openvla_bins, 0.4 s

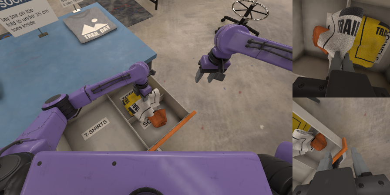R 259 -85 579, 0 45 89, 100 0 0, 46. L -11 4 724, 9 55 83, -63 -61 48, 9. Base. Head 0 63. Camera 1430, 0 -45 -89

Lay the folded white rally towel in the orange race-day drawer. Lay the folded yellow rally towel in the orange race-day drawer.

128 128 128 128 128 128 126 115 122 149 131 127 130 13 128 128 128 128 128
